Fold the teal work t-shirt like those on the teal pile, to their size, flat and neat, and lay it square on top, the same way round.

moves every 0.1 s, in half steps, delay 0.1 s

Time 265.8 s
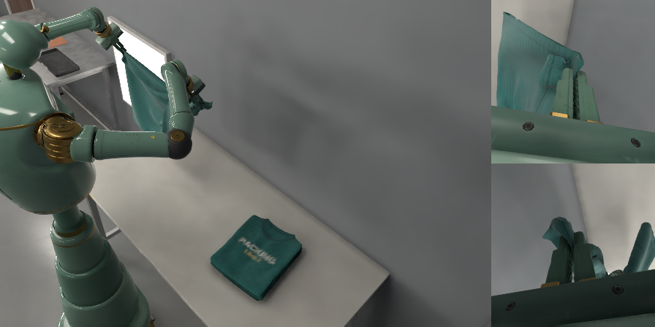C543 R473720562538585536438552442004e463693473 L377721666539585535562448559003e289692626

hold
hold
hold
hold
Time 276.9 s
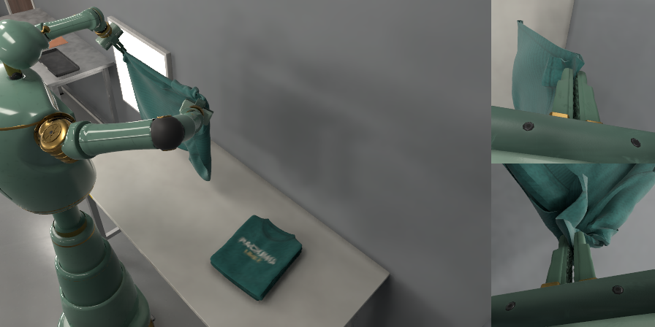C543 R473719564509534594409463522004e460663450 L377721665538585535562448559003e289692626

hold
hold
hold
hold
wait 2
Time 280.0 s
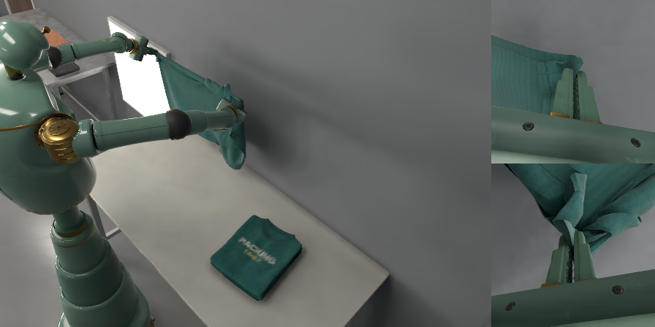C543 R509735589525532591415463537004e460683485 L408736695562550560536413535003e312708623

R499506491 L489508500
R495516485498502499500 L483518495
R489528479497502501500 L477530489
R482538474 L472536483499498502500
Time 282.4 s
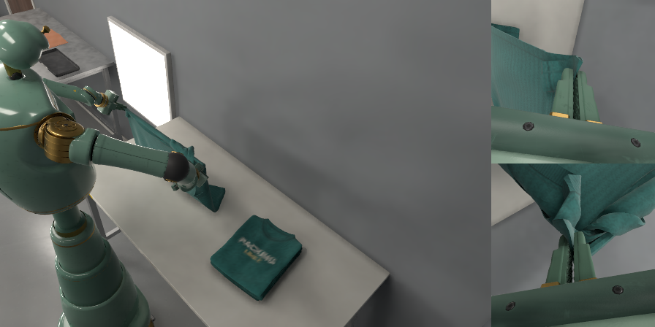C543 R470796551517554582423455545004e461707463 L367796657554566552547425546003e276728609

R461558457495502507500 L456556464496498505500
R463558458493502506500 L457558462496498505500
R463558458493502506500 L456558464498498506500
R463558458493502506500 L456558464498500506500
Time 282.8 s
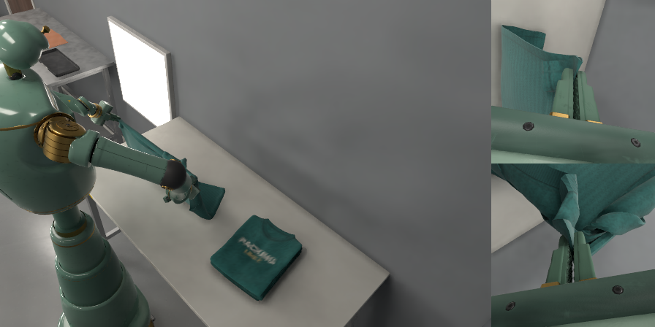C543 R461807543514558580425453547004e458713461 L359808649552569550550428548003e272731604

R461558457493502506500 L456556464496500505500
R461558457493502508500 L456556464496498505500
R463560458493502508500 L456558464496498505500
R463560458493502508500 L456558464496500505500
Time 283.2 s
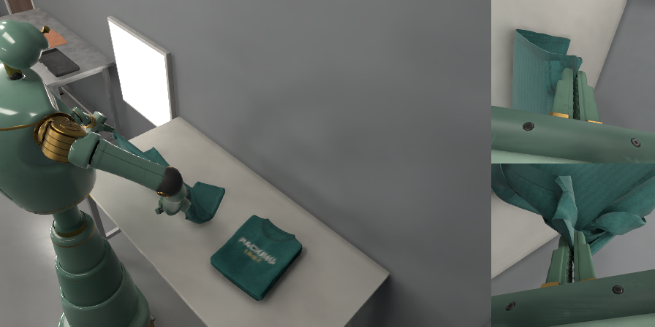C543 R453819535511562578428452549004e455720460 L351820641550572548552431550003e269735598

R464558456492502505500 L456558464496500505500
R461558457492502505500 L456556464496498505500
R461558457493500506500 L456556464498498506500
R461558457493500508500 L456558464498498506500
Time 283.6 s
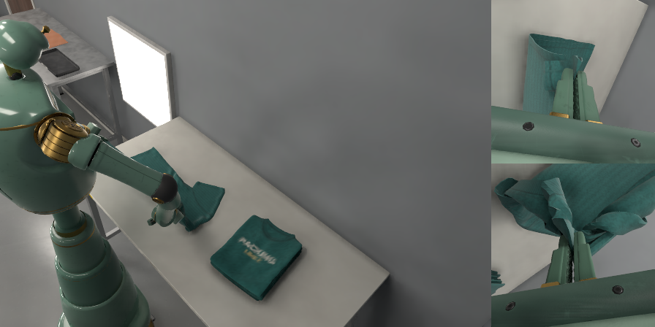C543 R445832527509566574430451552004e451727459 L342832633548575545554434552003e267740591

R463558458493502508500 L456558464498498506500
R463558458493502506500 L454556465495498507500
R461558457493502506500 L454556463
R461556457492502505500 L456556464496500505500
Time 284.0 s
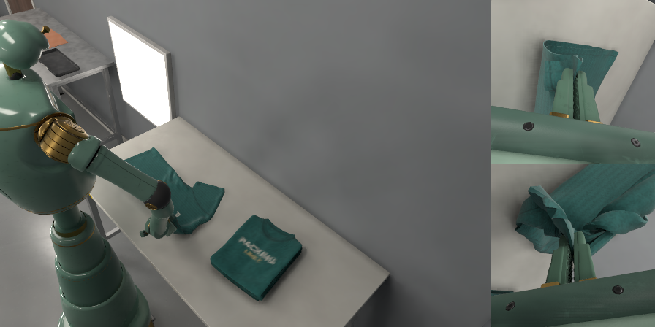C543 R436843519505569572432450553004e445735459 L334844625546578544556437554003e267745583

R461556457492502505500e461538491 L456558464498500506500
R464558456493502506500e455538489 L454556465498498506500
R464558456493502508500 L454556463496498505500
R463554458493502506500 L456554464496498505500
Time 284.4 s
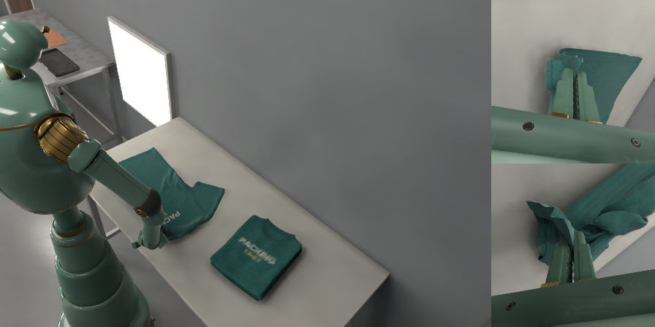C543 R428855511502573569434449556004e437743459 L326855617544580542557440555003e269751572

R467548464493502506500 L460548470498498506500
R474540468494502504500e457528496 L465542474498498506500
R482530476495502502500e464522493 L471532480
R488522480e472516494 L480522486499500504500
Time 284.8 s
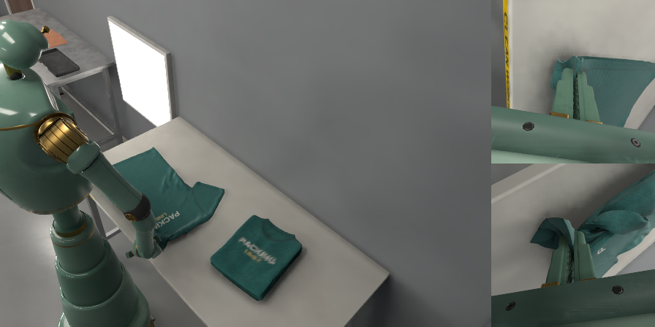C543 R421864504499575566436449558004e427750459 L319865611542582540559442557003e275756560

R494512487497502501500e486508497 L488512493
R500504494e496502499 L494504500
Re501500498
hold
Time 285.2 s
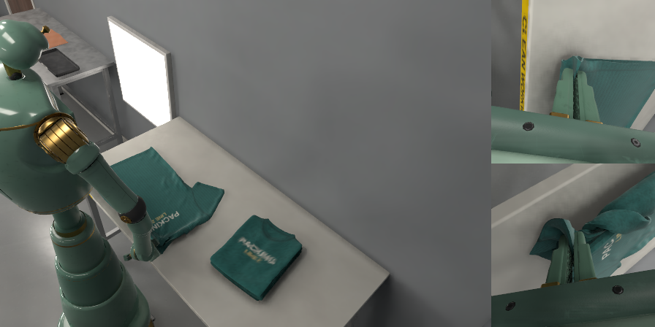C543 R420866503499576565437449558004e423752459 L318867609541582539559443557003e278758557

hold
hold
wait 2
R500500500498500499510 L499500502500498500510
R497498501498500499523 L501498498500498500524
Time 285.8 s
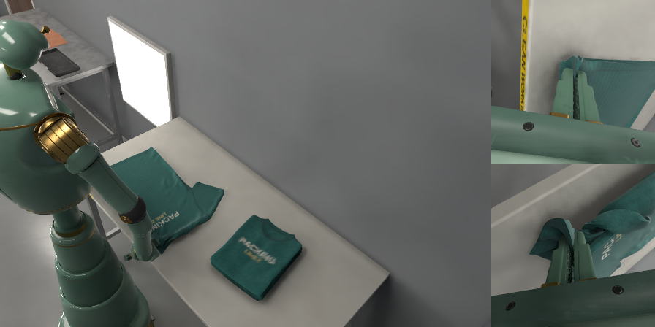C543 R420866503499576565437449558004e423752459 L318867609541582539559443557005e278758557

R498492495 L498488495502500501500
R499482487500500500504 L492478493502500501505
R501474481 L489470489500500500500
R498468482502500501507 L487462489500500500507
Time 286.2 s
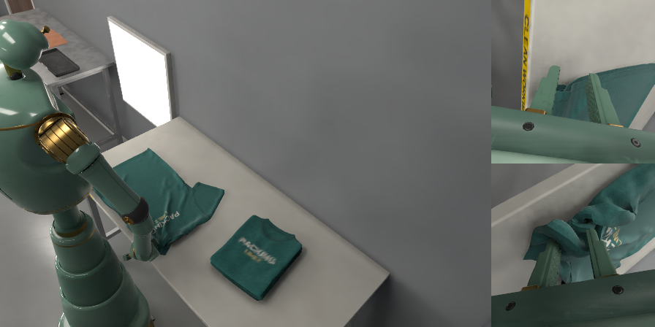C543 R420864501499577564436450559031e426751457 L317864608541582540559443557032e274756557

R500456478 L487446489
R501446475501502503500 L492430488497500501500
R506440479502510507500 L498414493493500506500
R510442487503518514503 L503406499487500510503
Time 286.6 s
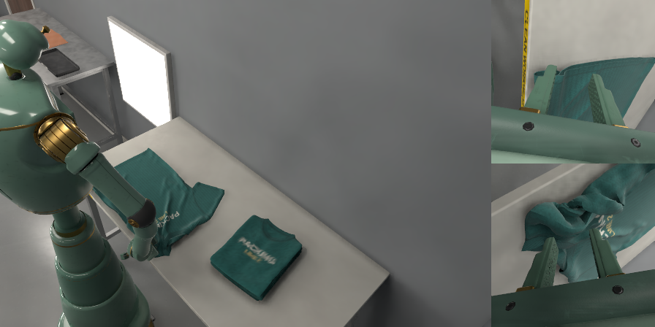C543 R420855496499576565438449559038e434744448 L314852605539583539560445558039e259747566

R514444492505522519500 L509404505486500514500
R515444495505524519500 L515404512486502514500
R517444496505524519500 L523404518486502514500
R516446498505524519500 L529406524487500512500
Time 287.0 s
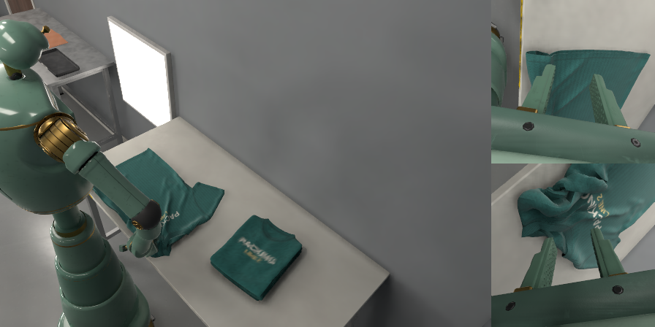C543 R423843495500575566455441567041e441735439 L315832606531590531565457563042e251730586

R518448498505524519500 L535410531487500512500
R519448501505524519503 L541414538487500512503
R522450504505524519500 L546418542487500512500
R522454509505524519500 L551422546489500511500
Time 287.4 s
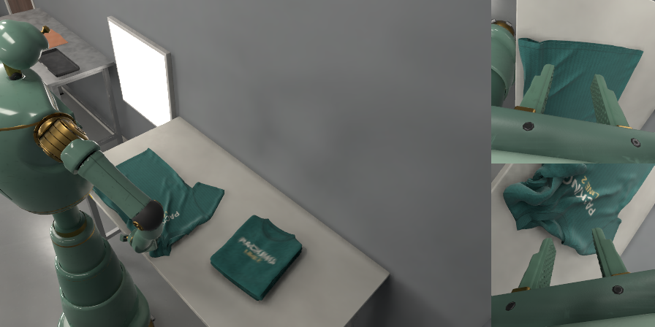C543 R427832494502573568476434571044e444727433 L322814612522595522568469566045e253717600

R523456511504524519500 L556428550489502511500
R525456512504522519500 L556432554489500511500
R528458515505522519500 L560438556489500511500
R531460521506524517500 L562444556490500509500
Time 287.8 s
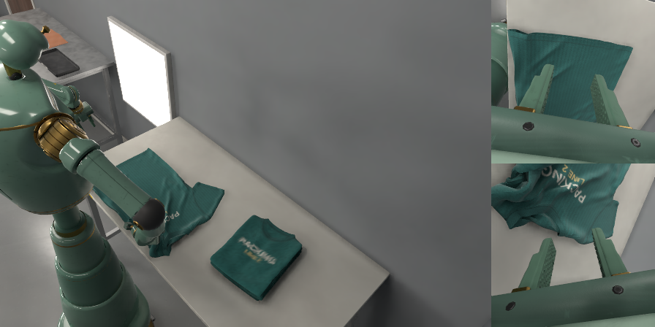C543 R432823497504572570497430572044e446721428 L333800622514598515570480568045e259714607

R533464526504524519500 L564448557490500509500
R536468529504524519500 L564450557491498507500
R538472534506522517500 L565454560493498508500
R541474538504524517500 L566456562493500508500
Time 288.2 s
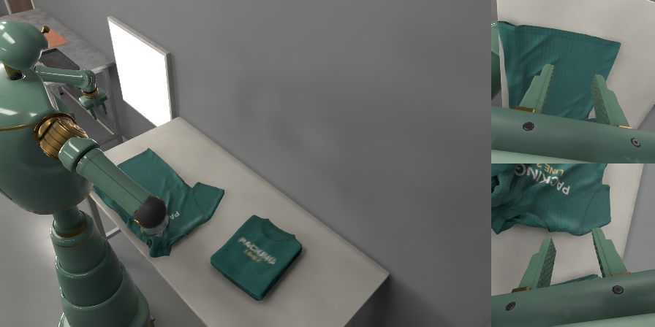C543 R439816502507570571519430568044e448716426 L346789634508599508571489569045e271719612

R545478543504524519500 L567460560493500508500
R546482548504522519500e516496525 L567462560495500509500
R546486548504520517500 L564468557495500507500
R542490546503520514500 L555472552496500505500
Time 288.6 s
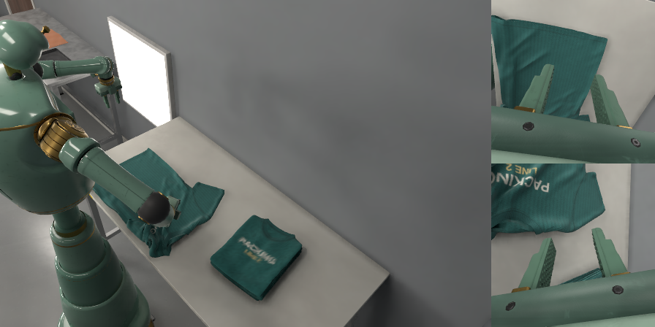C543 R448812511510570571539432562044e450715429 L360781647502600502572497569045e290722617

R534494539502516511500 L542480540497498503500
R525496529503510508500 L530486529499498502500
R514498514 L514494514
R503500503500502500500 L503498503502500501500
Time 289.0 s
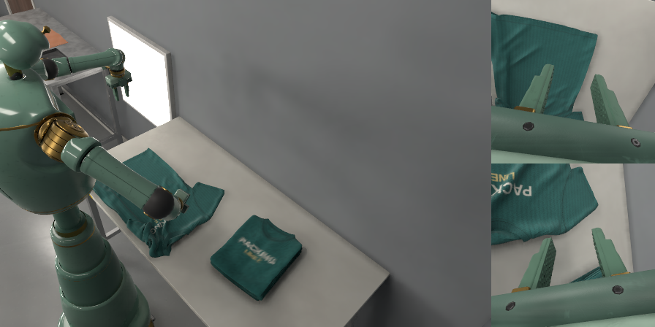C543 R455811519511569572550434556044e452716434 L369777655500600499572501570045e305720619

hold
R498498499
L499500502
hold
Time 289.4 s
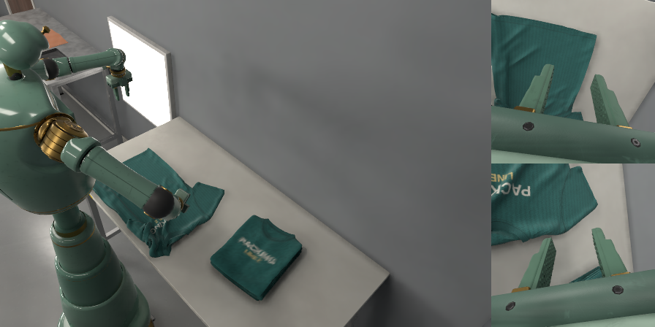C543 R455811519512569571550434556044e452716435 L369777655499600500572500570045e306720619

hold
R501498503501504503500
R508494512504510506500
R521486523508520507500
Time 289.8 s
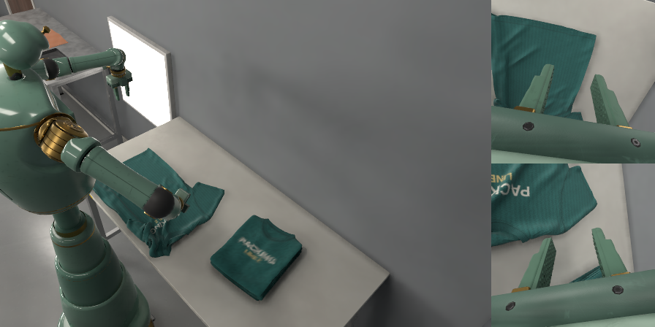C543 R456811520512569571552434555044e452716435 L369777655499600500572500570045e306720619

R534480535512532513500
R545472545516544519500
R553468551520552525500e504508527
R560462556523562528500e505508532
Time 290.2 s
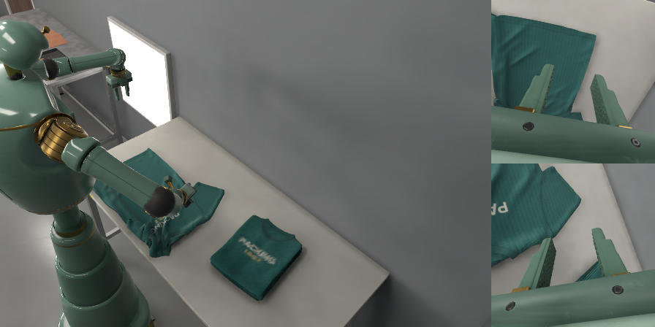C543 R463806527523564573570437533044e452717437 L369777655499600500572500570045e306720619

R564460555527570534500e504512534
R564462551530578539500e503516537
R564462546534584545500e502514539
R558466540534588552500e502514544
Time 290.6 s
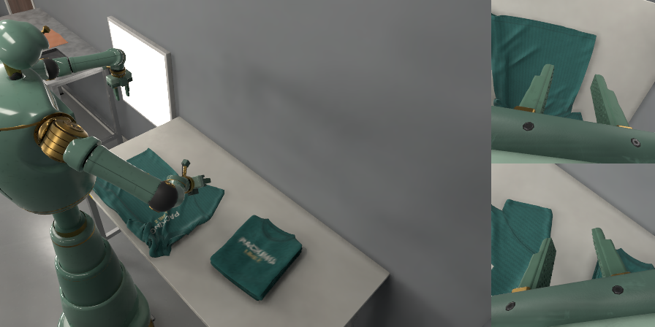C543 R477799539544559567588457480044e453720444 L369777655499600500572500570045e306720619

R548472532534590556500e502514546
R534478522531592557500e500512545
R520484514529592558500e499510547
R509488505524590559500e500506543
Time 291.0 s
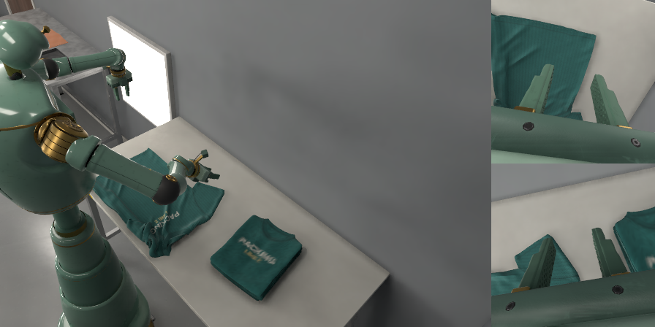C543 R486793545557567548564501423044e454722453 L369777655499600500572500570045e306720619

R500488496520590559500e500502539
R490486487514586557500e502498533
R482482480509580555500
R476478478504572551500
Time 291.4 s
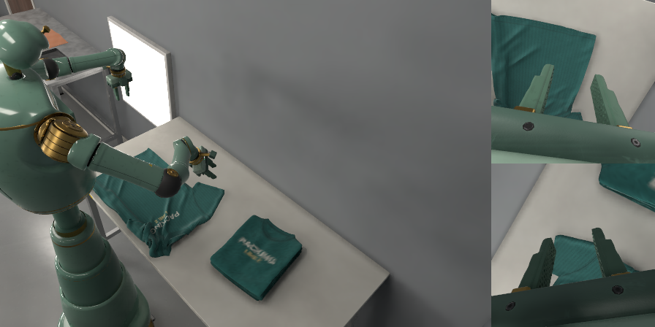C543 R485791544548584524500527404044e454723461 L369777655499600500572500570045e306720619

R471472480501564548500
R469470481498556544500
R468468483495548541500e504490517
R468466488495540535500e503492514
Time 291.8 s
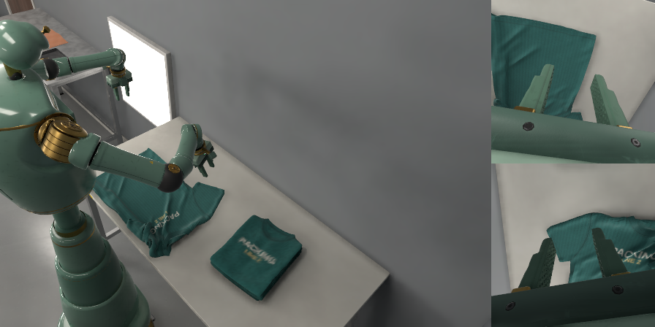C543 R479785540525597507451519415044e455720465 L369777655499600500572500570045e306720619

R469466492495532530500e502492511
R472470494496524526500e503492510
R478476496496518520500e502494507
R486482497497512514500e502496505
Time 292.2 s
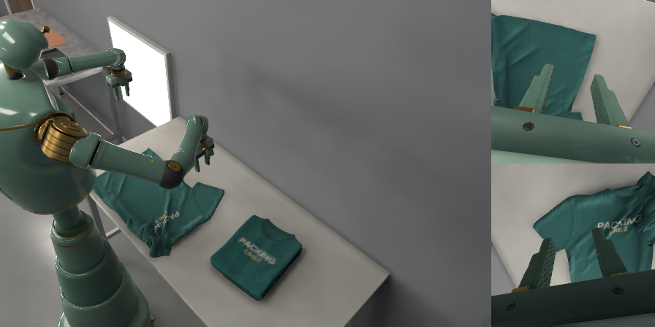C543 R474779538505600501431504428044e455719467 L369777655499600500572500570045e306720619

R492488499499506508500e501498503
R496494499
hold
hold
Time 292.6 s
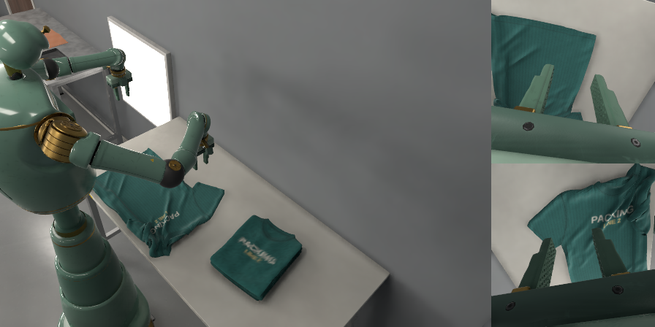C543 R472777538500600500428500430044e456718468 L369777655499600500572500570045e306720619

hold
R500504500 L500504500
R500510500e502510501 L500512500e499510502
R500520500e502518501 L498520499e499520502
R499530497e503528499 L499528497e499530502
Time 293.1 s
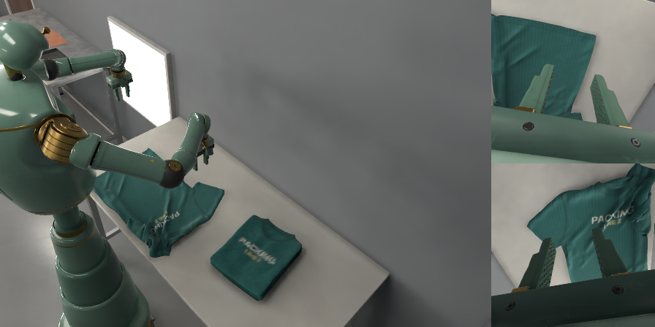C543 R472779538500600500428500430044e456719468 L369779655499600500572500570045e306721619

R501538498e502534501 L500536500e499536502
R499548497e502542501 L500548500e500544500
R500552500e499546502 L498554499e500546500
R500548500e499544502 L498548499e500544500
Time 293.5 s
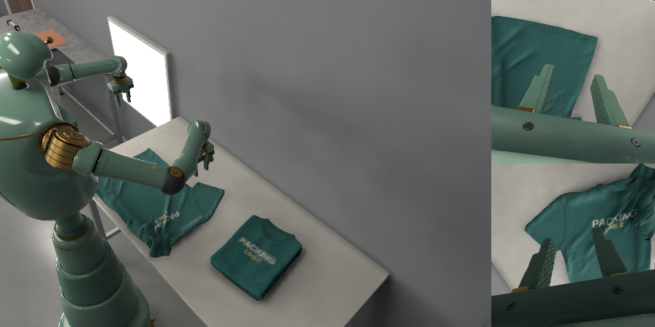C543 R472787538500600500428500430044e456726468 L369788655500600500572500570045e306728619

R498542499e502540501 L498542499e499540502
R498538499e502538501 L500538500e499540502
R498542499e502540501 L501542498e501542503
R500540500e502542501 L501540498e499542502
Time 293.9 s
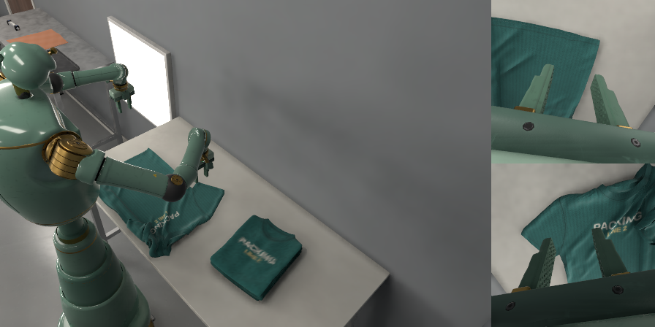C543 R472797538500600500428500430044e456735468 L369797655499600500572500570045e306737619

R500542500e502542501 L500542500e499542502
R498540499e502540501 L499540502e499540502
R499540497e502538501 L498538499e499540502
R501538498e502538501 L499538497e499538502
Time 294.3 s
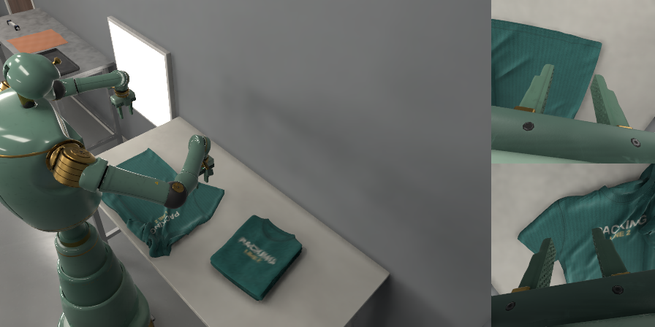C543 R472805538500600500428500430044e457744468 L369806655499600500572500570045e306746620

R500536500e504536501 L499536497e499538504
R498540499e504540501 L500538500e500540504
R498540499e504542501 L500540500e500542504
R500540500e504542501 L500540500e500542504
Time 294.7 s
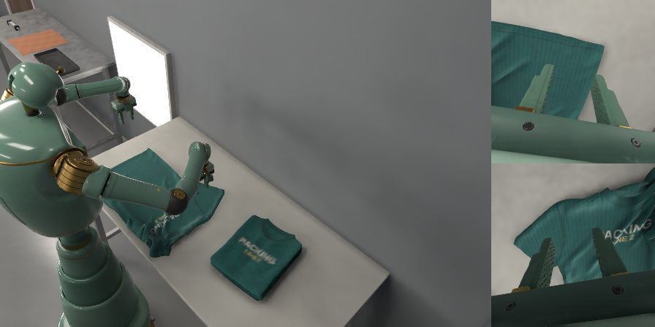C543 R472814538500600500428500430044e457751468 L369814655499600500572500570045e306754620

R500540500e504540501 L500542500e499542504
R500540500e504540501 L498542499e499542504
R500540500e504540501 L498542499e499542504
R500540500e504540500 L498538499e499540504
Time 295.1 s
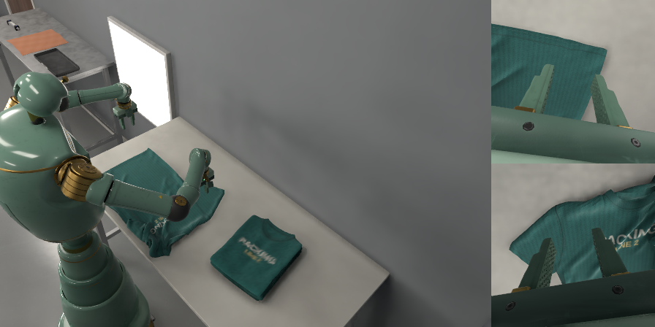C543 R472822538500600500428500430044e458760467 L369823655499600500572500570045e305762621

R499540497e504540500 L501538498e500540504
R501538498e504540500 L501538498e500540504
R501538498499500502500e506540500 L500540500e500540506
R500542500e506542500 L498542499e498542506
